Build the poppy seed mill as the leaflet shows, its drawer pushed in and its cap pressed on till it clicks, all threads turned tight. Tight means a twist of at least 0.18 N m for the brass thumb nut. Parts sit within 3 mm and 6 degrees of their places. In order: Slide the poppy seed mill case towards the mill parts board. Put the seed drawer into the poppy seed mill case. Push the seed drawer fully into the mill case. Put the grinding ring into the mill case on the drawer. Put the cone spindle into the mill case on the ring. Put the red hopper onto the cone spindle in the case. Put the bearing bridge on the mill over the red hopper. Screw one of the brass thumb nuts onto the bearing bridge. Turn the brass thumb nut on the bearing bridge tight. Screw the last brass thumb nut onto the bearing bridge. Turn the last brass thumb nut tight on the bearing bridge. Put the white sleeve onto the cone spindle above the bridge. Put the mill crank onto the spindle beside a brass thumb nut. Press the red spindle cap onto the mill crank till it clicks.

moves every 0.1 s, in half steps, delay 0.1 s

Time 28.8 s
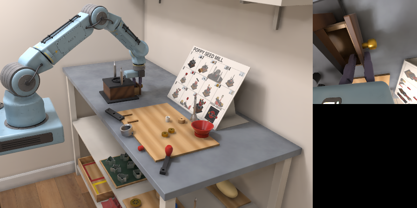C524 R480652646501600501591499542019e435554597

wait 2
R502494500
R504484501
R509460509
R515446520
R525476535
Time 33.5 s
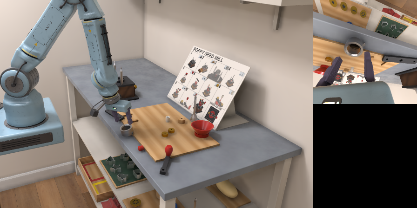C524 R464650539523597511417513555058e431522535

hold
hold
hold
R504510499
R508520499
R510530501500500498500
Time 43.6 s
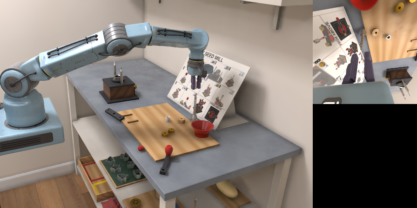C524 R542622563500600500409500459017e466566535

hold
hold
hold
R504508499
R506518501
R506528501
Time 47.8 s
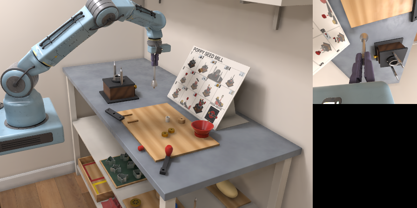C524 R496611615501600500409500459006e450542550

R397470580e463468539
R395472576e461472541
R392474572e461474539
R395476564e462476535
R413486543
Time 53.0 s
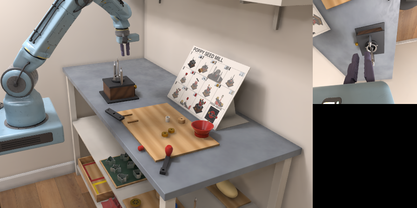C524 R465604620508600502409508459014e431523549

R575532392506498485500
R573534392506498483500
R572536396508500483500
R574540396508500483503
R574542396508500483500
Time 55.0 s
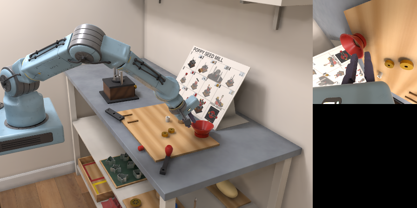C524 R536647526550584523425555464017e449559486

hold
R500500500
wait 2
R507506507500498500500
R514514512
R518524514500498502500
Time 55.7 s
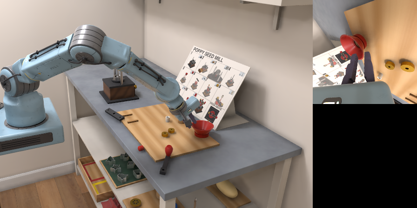C524 R537647526550583523425555463017e449560487

R517528510e518532502
R513522506e514524502
R509514505e509514505
R504506503e504508503
R504502501
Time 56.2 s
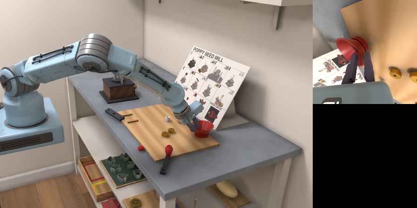C524 R541653528549584524425555463017e454566488

hold
hold
R500500500500500500483
hold
hold
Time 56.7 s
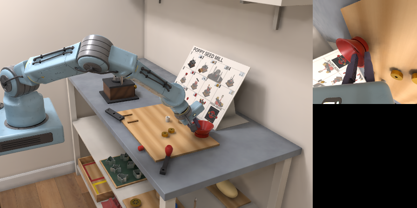C524 R541653529549584524425555462014e454567488

hold
R500500500
hold
hold
hold
R496484502
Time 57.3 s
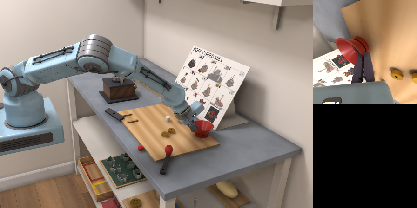C524 R541653529549584524425555462003e454567488

R491464509
R475440529
R458426550
R442420568
R431424579
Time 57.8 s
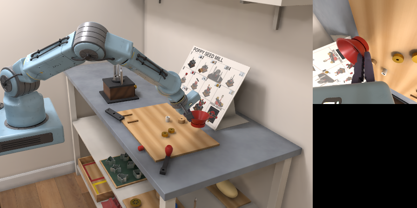C524 R536642535549584524425555463003e449555492

R424430588500502500500
R421436591e453410576
R419442593e449420577
R417444593
R419450593
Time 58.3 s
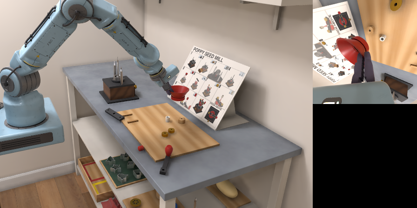C524 R515623558550583523425555463003e436529512

R418450597500502500500
R419456595
R417458595
R416458597
R416462597500502500500e449476545
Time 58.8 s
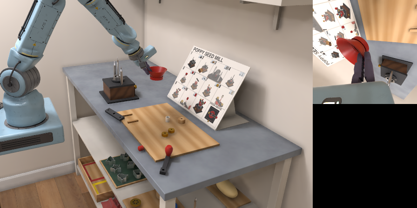C524 R492610584551583523425556464003e419514533

R416464599e453482542
R416466597e459486541
R414470598e467490540
R414472602500500500500e475496539
R414478600
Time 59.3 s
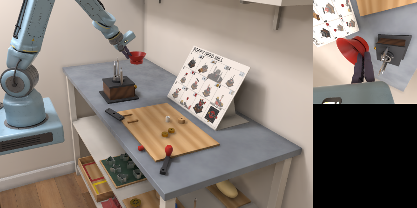C524 R468600610551583523425556465003e406509545

R414488600
R422518588
R440550570
R467584539
R487600512500500500500e549538556
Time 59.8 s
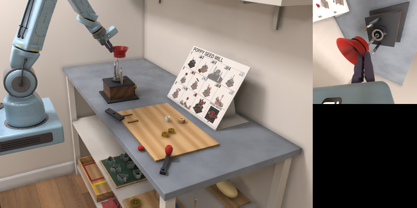C524 R447602635551583523425556466003e406512559

R498592500
R500570498
R498544498
R500524500
R500510500
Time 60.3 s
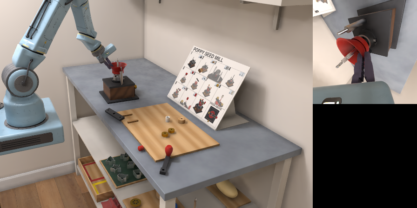C524 R445623636551583523425556466003e416520571

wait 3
R500500500
hold
hold
R500504500
R500508500
R500512500500500498500
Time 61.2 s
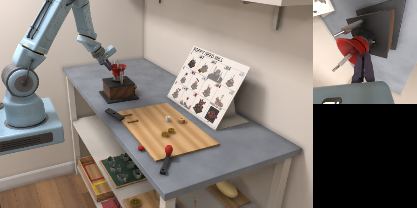C524 R445625636551583523424556466003e417521572

R500516500
R500518502
R500516500
R500510500
R500506500
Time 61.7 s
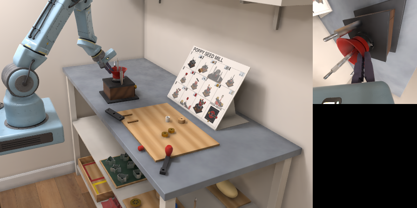C524 R445629637552583523425556466003e419524574

hold
R500502500
hold
hold
R500502500500500500510
R500502500500500500505
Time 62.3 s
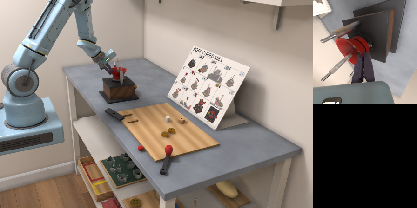C524 R445630637552582523425557466003e419524575

hold
hold
hold
hold
R496496499
R489490495
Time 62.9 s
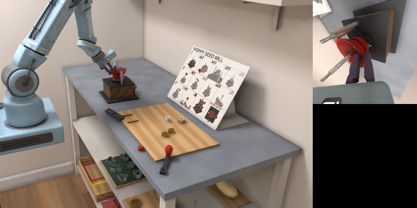C524 R445630637552582523425557466011e419524575

R480472484
R474458469498500502500
R479472430495496509500
R493500396492492515500
R506528374489490522500
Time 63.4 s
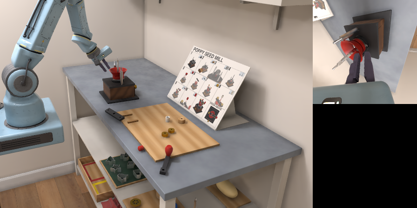C524 R440624625548585522424553463011e413517567

R510548374485488524525
R514560371483486526500
R514566375483484526500e553516453
R515570379483486524500
R516572389484488520500
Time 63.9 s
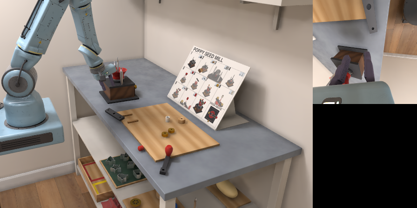C524 R444639591525596513420528447036e418516552

R515566411488492514500
R512556434491496509500
R509544459
R506528483
R502512498500500500500
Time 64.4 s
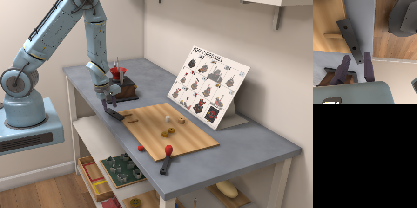C524 R448654572515599505421515440036e435526544

hold
hold
hold
hold
R508506501505498491500e524518469
R515514506510498483500e547540440
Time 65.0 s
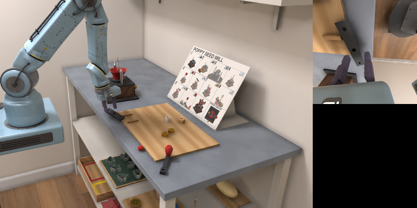C524 R448655572516599506422516440036e437527544

R519522508510500483500e552552445
R519528510508500487500e548554468
R513528508505500491500
R508520503
R504510501
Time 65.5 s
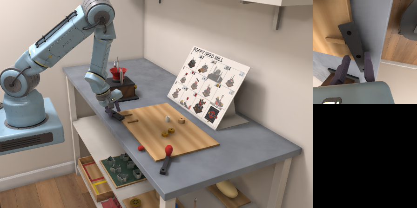C524 R452661574528595513425530441036e450539533

R502504502
R502500502
hold
hold
R500500500500500500464
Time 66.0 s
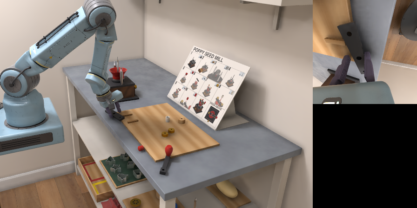C524 R453662575528595513425530441036e451541534

hold
hold
hold
hold
hold
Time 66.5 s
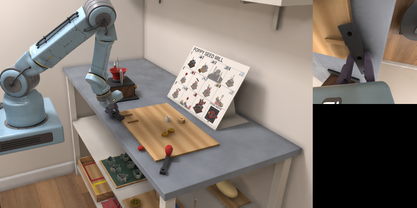C524 R453662575528595513425530441026e451541533

hold
hold
R500482502
R501462504500502500500
R499442510498502502500
R500430516499502504500
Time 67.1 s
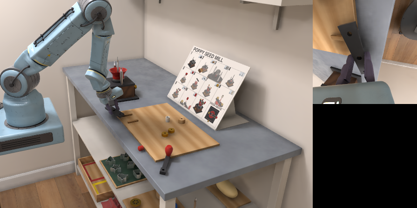C524 R453657575528595512424529442026e447536534

R501428520499504504500e402418551
R501442520499504504500
R503456522499504504500
R503460520e461476507
R501462520500504502500e480486482
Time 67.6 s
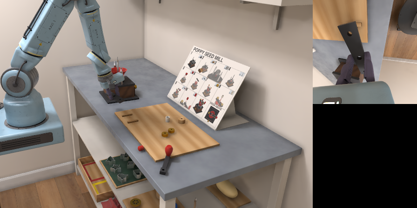C524 R453641581524597510421525444026e425519545

R500464518499504504500e487492473
R501464522499502504500e489494477
R501446538499504506500
R502424560497508508500
R500412583496510513500
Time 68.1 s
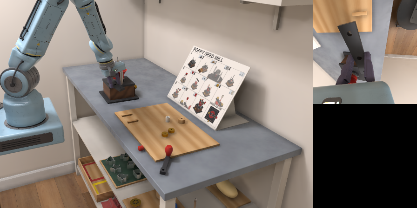C524 R453628588520598507418521447026e421516539

R500412595496510515500
R503420602496510515500
R502428609496510513500
R503436617497510510500
R502452615497508510500
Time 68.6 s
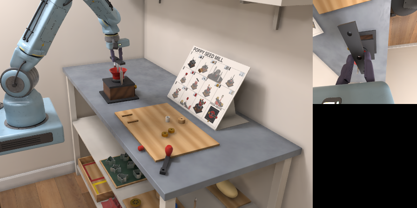C524 R453606616508600502411508455026e422517546

R503470604497506508500
R504492592499506506500
R500510563
R500516530
R501512510500500500500
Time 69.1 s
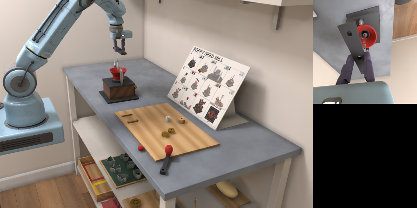C524 R453602639502600500409502459026e430526564

hold
hold
R500498498
hold
hold
hold
